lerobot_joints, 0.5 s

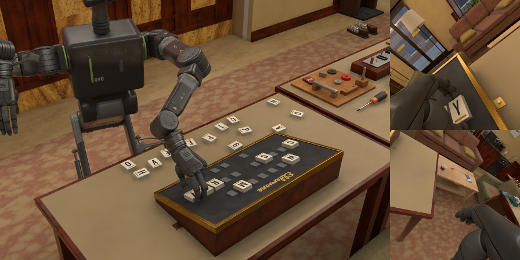R joints 125 88 -82 132 -95 93 -130, 368 -360 216, -1 0 -100, 99 -15 -1, 96, tips 15 -12 123, 21 106 124, 4 106 125, -13 107 122, -28 104 102. L joints 108 7 -117 55 59 -59 83, 751 96 82, 24 10 -97, -92 -30 -26, 46, tips 15 -15 124, 23 -76 126, 6 -76 125, -10 -43 56, -22 -42 51. Torso joints 207. Base. Camera 1721 -274 996, -78 30 -55, 36 93 0
{"right_j1.pos": 124.5, "right_j2.pos": 88.4, "right_j3.pos": -81.5, "right_j4.pos": 131.7, "right_j5.pos": -94.6, "right_j6.pos": 93.0, "right_j7.pos": -130.2, "right_grip.pos": 100, "right_thumb_x.pos": 15.0, "right_thumb_y.pos": -12.0, "right_thumb_z.pos": 123.1, "right_index_x.pos": 21.1, "right_index_y.pos": 105.6, "right_index_z.pos": 124.2, "right_middle_x.pos": 4.0, "right_middle_y.pos": 106.3, "right_middle_z.pos": 125.3, "right_ring_x.pos": -12.5, "right_ring_y.pos": 106.7, "right_ring_z.pos": 121.6, "right_little_x.pos": -28.1, "right_little_y.pos": 104.4, "right_little_z.pos": 102.2, "left_j1.pos": 107.7, "left_j2.pos": 7.4, "left_j3.pos": -116.6, "left_j4.pos": 55.1, "left_j5.pos": 59.4, "left_j6.pos": -58.9, "left_j7.pos": 82.7, "left_grip.pos": 48, "left_thumb_x.pos": 14.7, "left_thumb_y.pos": -15.1, "left_thumb_z.pos": 124.3, "left_index_x.pos": 23.5, "left_index_y.pos": -75.9, "left_index_z.pos": 125.5, "left_middle_x.pos": 6.3, "left_middle_y.pos": -76.0, "left_middle_z.pos": 125.2, "left_ring_x.pos": -9.7, "left_ring_y.pos": -43.2, "left_ring_z.pos": 55.6, "left_little_x.pos": -22.1, "left_little_y.pos": -42.3, "left_little_z.pos": 50.7, "t1.pos": 206.5, "forward.pos": 0.0, "left.pos": 0.0, "turn_left.pos": 0.0}

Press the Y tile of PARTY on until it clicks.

{"right_j1.pos": 124.5, "right_j2.pos": 88.4, "right_j3.pos": -81.6, "right_j4.pos": 131.7, "right_j5.pos": -94.6, "right_j6.pos": 93.0, "right_j7.pos": -130.2, "right_grip.pos": 100, "right_thumb_x.pos": 14.9, "right_thumb_y.pos": -12.0, "right_thumb_z.pos": 123.1, "right_index_x.pos": 21.1, "right_index_y.pos": 105.6, "right_index_z.pos": 124.2, "right_middle_x.pos": 3.9, "right_middle_y.pos": 106.3, "right_middle_z.pos": 125.3, "right_ring_x.pos": -12.6, "right_ring_y.pos": 106.7, "right_ring_z.pos": 121.6, "right_little_x.pos": -28.2, "right_little_y.pos": 104.3, "right_little_z.pos": 102.2, "left_j1.pos": 110.1, "left_j2.pos": 10.0, "left_j3.pos": -113.5, "left_j4.pos": 61.1, "left_j5.pos": 63.7, "left_j6.pos": -63.1, "left_j7.pos": 80.8, "left_grip.pos": 69, "left_thumb_x.pos": 14.7, "left_thumb_y.pos": -5.8, "left_thumb_z.pos": 124.3, "left_index_x.pos": 23.5, "left_index_y.pos": -87.3, "left_index_z.pos": 125.6, "left_middle_x.pos": 6.3, "left_middle_y.pos": -87.5, "left_middle_z.pos": 125.2, "left_ring_x.pos": -9.6, "left_ring_y.pos": -40.5, "left_ring_z.pos": 63.6, "left_little_x.pos": -21.2, "left_little_y.pos": -38.9, "left_little_z.pos": 57.0, "t1.pos": 206.6, "forward.pos": 0.2, "left.pos": 0.0, "turn_left.pos": 0.0}
